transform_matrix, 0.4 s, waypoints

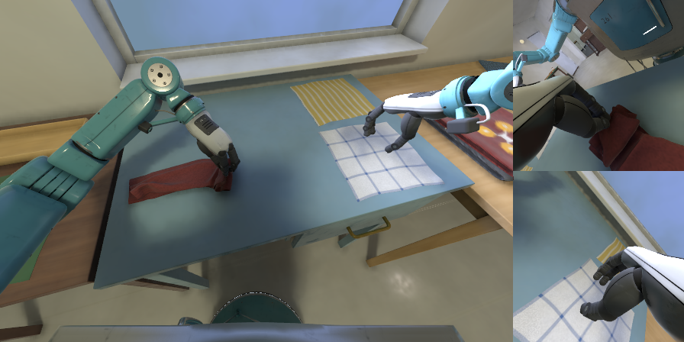R 517 -295 904, 0 0 -100, 91 42 0, 46, tips 15 17 124, 21 77 125, 4 78 125. L 463 74 854, -12 -17 -98, 56 80 -21, 0, tips 16 -41 123, 22 -48 125, 4 -48 126. Base. Head 0 54. Camera 204 0 1210, 58 0 -81, 0 -100 0
right matrix: -0.419 0.908 -0.003 0.517 0.908 0.419 -0.004 -0.295 -0.003 -0.004 -1.000 0.904; gripper: 0.046; thumb: 0.015 0.017 0.124; index: 0.021 0.077 0.125; middle: 0.004 0.078 0.125
left matrix: -0.819 0.562 -0.120 0.463 0.574 0.800 -0.172 0.074 -0.001 -0.210 -0.978 0.854; gripper: 0.000; thumb: 0.016 -0.041 0.123; index: 0.022 -0.048 0.125; middle: 0.004 -0.048 0.126
base: 0.000 0.000 0.000
head: -0.001 0.949

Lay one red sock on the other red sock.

right matrix: -0.421 0.907 -0.003 0.517 0.907 0.421 -0.007 -0.295 -0.005 -0.005 -1.000 0.904; thumb: 0.015 0.016 0.124
left matrix: -0.841 0.479 -0.252 0.480 0.541 0.740 -0.400 0.096 -0.005 -0.472 -0.881 0.858; thumb: 0.018 -0.069 0.110; index: 0.018 -0.030 0.116; middle: 0.005 -0.036 0.119
head: 0.001 0.948
